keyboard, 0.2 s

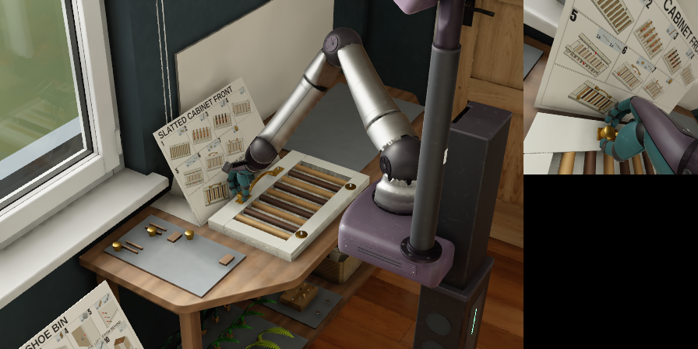R -74 1326 1907, 1 100 0, -52 0 86, 29, tips 15 25 124, 24 69 125, 6 69 125, -10 40 64, -22 39 59. Base. Camera 1382, -1 55 83, 100 1 0

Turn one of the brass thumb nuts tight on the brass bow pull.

> s1 q24 ring 0 0 1
